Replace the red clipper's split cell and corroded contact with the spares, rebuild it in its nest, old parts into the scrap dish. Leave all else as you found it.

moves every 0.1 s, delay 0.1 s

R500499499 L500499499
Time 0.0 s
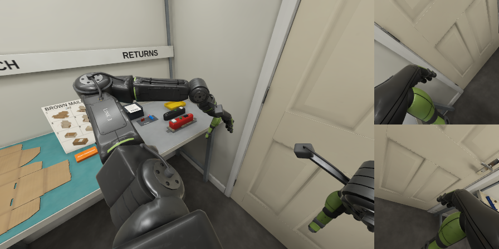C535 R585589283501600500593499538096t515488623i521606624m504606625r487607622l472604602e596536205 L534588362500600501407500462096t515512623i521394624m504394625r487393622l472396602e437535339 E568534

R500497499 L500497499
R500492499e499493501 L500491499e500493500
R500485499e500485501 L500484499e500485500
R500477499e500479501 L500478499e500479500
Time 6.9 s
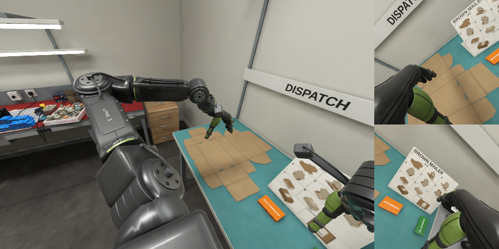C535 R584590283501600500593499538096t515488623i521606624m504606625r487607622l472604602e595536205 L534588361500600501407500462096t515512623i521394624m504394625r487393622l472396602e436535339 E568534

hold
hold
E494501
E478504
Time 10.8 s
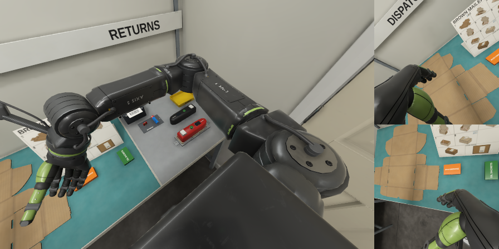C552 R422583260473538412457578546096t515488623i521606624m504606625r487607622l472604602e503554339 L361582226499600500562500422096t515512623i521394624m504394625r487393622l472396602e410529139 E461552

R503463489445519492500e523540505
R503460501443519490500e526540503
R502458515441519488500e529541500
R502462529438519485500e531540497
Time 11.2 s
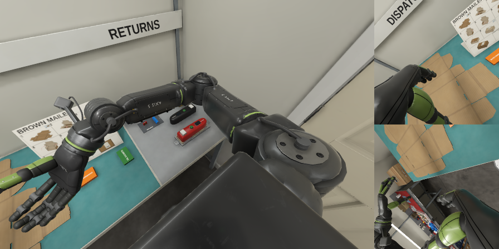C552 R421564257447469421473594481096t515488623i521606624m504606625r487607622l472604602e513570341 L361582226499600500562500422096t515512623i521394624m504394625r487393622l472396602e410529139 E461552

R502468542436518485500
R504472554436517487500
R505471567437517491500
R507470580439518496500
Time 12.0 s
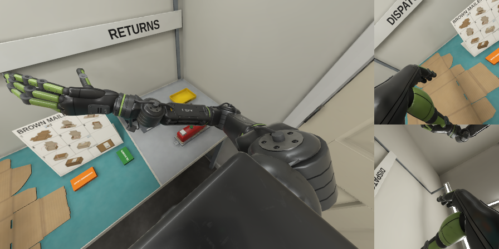C552 R426545322430461560448471420096t515488623i521606624m504606625r487607622l472604602e538598334 L361582226499600500562500422096t515512623i521394624m504394625r487393622l472396602e410529139 E461552

R536552581448523493500e524522480
R542564566450522491500e523520480
R547571550452521489500e523517480
R551575535455519488500e523515480
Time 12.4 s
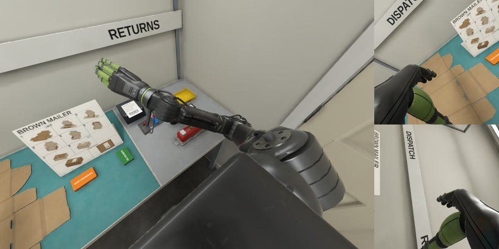C552 R443571355455527585425437480096t515488623i521606624m504606625r487607622l472604602e549606326 L361582226499600500562500422096t515512623i521394624m504394625r487393622l472396602e409529139 E461552

R555570522457518488500e524512481
R557559513461517491500e524508482
R555544508466516494500e524504485
R552533504471514496500e522503486
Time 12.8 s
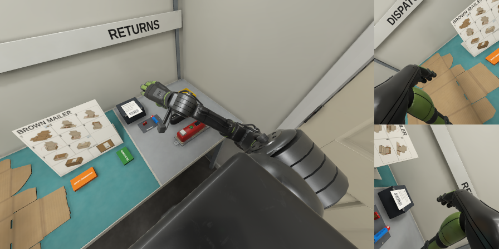C552 R467601363481578560419453535096t515488623i521606624m504606625r487607622l472604602e560611318 L361582226499600500562500422096t515512623i521394624m504394625r487393622l472396602e409529139 E461552

R548526500475513497500e520502487
R544521497478512497500e519500489
R539517494480510497500e517498490
R535513492483509497500e515498491
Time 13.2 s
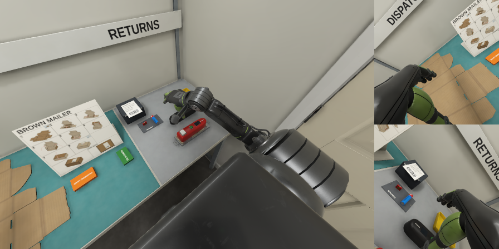C552 R487613361493595530427475563096t515488623i521606624m504606625r487607622l472604602e569612312 L361582226499600500562500422096t515512623i521394624m504394625r487393622l472396602e409529139 E461552

R531510492485508498500
R527508492487507498500
R523505492489505498500
R519503493491504498500
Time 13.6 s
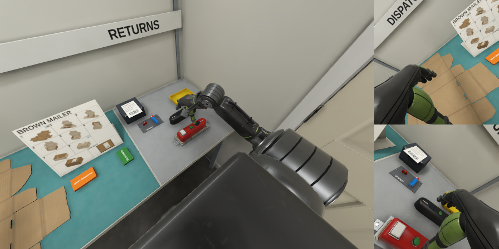C552 R501618356498600507435493575096t515488623i521606624m504606625r487607622l472604602e577611308 L361582226499600500562500422096t515512623i521394624m504394625r487393622l472396602e409529139 E461552

R514502494493503498500
R509502496496502499500
R505501498498501500500
R502500499499501500500
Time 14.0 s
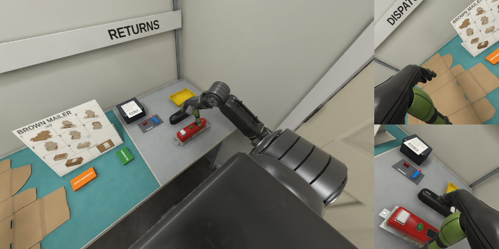C552 R505619354500600501437499578096t515488623i521606624m504606625r487607622l472604602e579610307 L361582226499600500562500422096t515512623i521394624m504394625r487393622l472396602e409529139 E461552

hold
hold
hold
R501511500t500511501i500489501m500488500r500488500l500491504
R502523500
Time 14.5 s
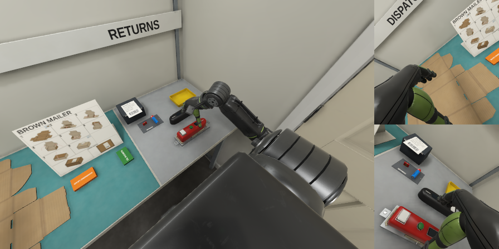C552 R505619354500600500438500578096t515488623i521605624m504606625r487606622l472604602e579611305 L361582226499600500562500422096t515512623i521394624m504394625r487393622l472396602e409529139 E461552

R502531499500499500500t500513501i500487501m500488500r500489500l500493504
R501532499t500512500i500489500m500488500r500489500l501493503
R501528499t500514501i500493501m500496500r500494500
R501522500500500500500t500504500i500498500m500497500l501493502
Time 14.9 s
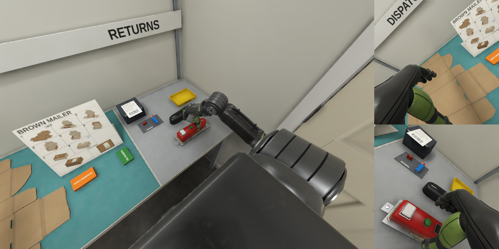C552 R505631354500600500437500578073t515503625i521590626m504592625r488592622l472595607e581613299 L361582226499600500562500422096t515512623i521394624m504394625r487393622l472396602e409529139 E461552

R501519500t500508500i500497500m500497500r500497500l500496501
R501516500t502528495i500485499m500490499
R500509500t500499500i500498500m500497500
Rt500492500
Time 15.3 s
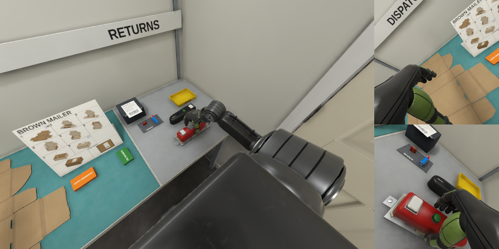C552 R506639353500600500437500577053t515516625i521583626m504585625r488587622l473588609e581615295 L361582226499600500562500422096t515512623i521394624m504394625r487393622l472396602e409529139 E461552

Rt500488500i500507499
Rt500494499i500503499
Rt500499500
hold
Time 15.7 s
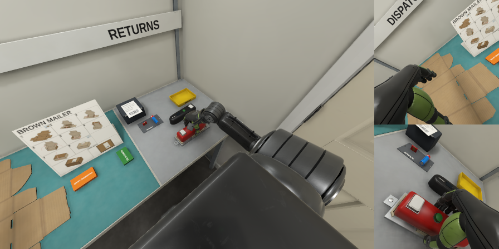C552 R506640353500600500437500577063t515507624i521585625m504585625r488586622l473588609e581615294 L361582226499600500562500422096t515512623i521394624m504394625r487393622l472396602e409529139 E461552

hold
R501498501
hold
hold
R501500500
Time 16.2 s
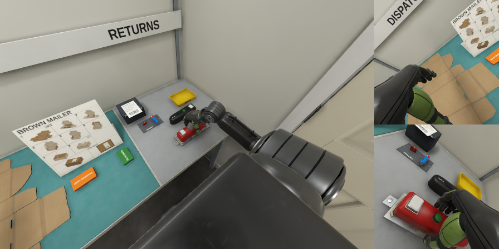C552 R506640354500600500437500577062t515508625i521586625m504585625r488586622l473588609e581615295 L361582226499600500562500422096t515512623i521394624m504394625r487393622l472396602e409529139 E461552

hold
Rt500505500i500494500m500495500r500495500l500494500
hold
Rm500495500r500495500l500495500
Rt500504500i500495500m500495500r500495500l500495500
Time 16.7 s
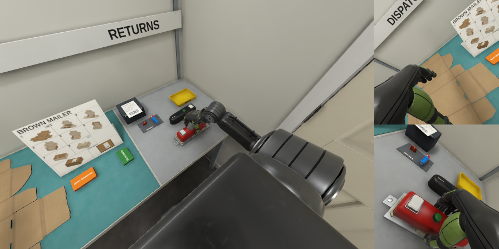C552 R506640354500600500437500577055t515511625i521581625m504582625r488582622l473583609e581615295 L361582226499600500562500422096t515512623i521394624m504394625r487393622l472396602e409529139 E461552

Rt500504500i500495500m500495500r500495500l500495500
Rt500504500i500495500m500495500r500495500l500495500
Rt500499500i500496500m500495500r500495500l500495500
Rt500509499i500496500m500497499r500495500
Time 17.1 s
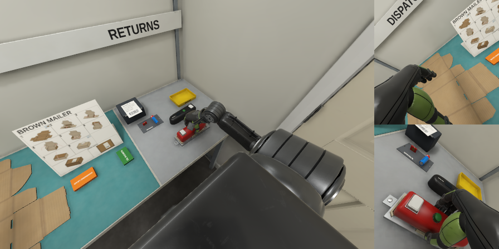C552 R506640354500600500437500577047t515515625i521577625m504577626r488577622l473577609e581615295 L361582226499600500562500422096t515512623i521394624m504394625r487393622l472396602e409529139 E461552

Rt502532492i499485497m500492498r500495499
Rt505551480i499475493m500487496r500493498
Rt506555474i499471491m500485495r500492498
R500497500t507556473i500468489m501482494l500497500
Rm501481494
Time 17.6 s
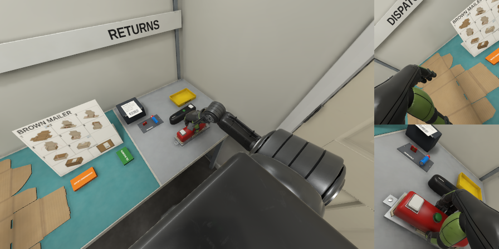C552 R506640353500600500437500577043t515518624i520575625m504575625r487575622l472574609e581615295 L361582226499600500562500422096t515512623i521394624m504394625r487393622l472396602e409529139 E461552

R500496501r501491498l500496500
R500495500
hold
R500494500
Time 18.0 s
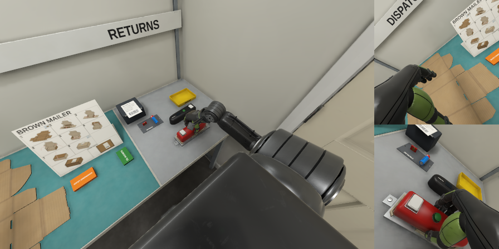C552 R506640353500600499437501577042t516517625i523575625m504575625r488575622l473573609e581614294 L361582226499600500562500422096t515512623i521394624m504394625r487393622l472396602e409529138 E461552

hold
R500493500
hold
R500493499
Rt505556472l500497500
R500499500
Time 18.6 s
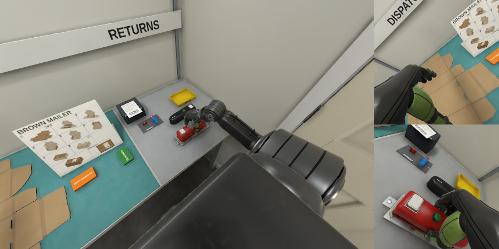C552 R506638354500600500437500577042t517517625i523574625m504574625r488574621l473572609e581614296 L361582226499600500562500422096t515512623i521394624m504394625r487393622l472396602e409529139 E461552

R500499501
R501498501
R501497500
R500496500
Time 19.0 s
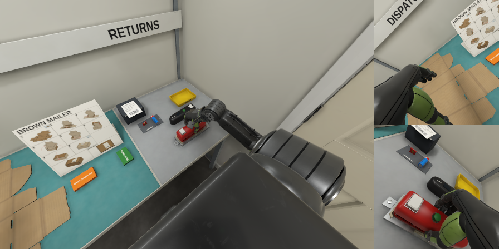C552 R506637354500600500437500577042t517517625i523574625m504574625r488574621l473572609e581614296 L361582226499600500562500422096t515512623i521394624m504394625r487393622l472396602e409529139 E461552

R500496501
R500495501
R501493500
R501491500t504556472l501497500
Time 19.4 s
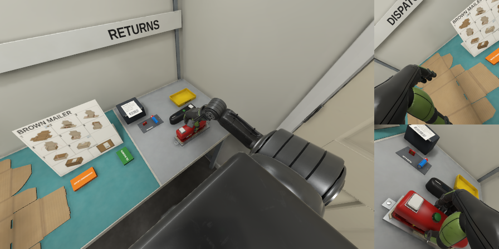C552 R506635354500600500437500577042t517517625i523575625m504574625r488574621l473572609e581614297 L361582226499600500562500422096t515512623i521394624m504394625r487393622l472396602e409529139 E461552

R501489500
R500490500
hold
hold
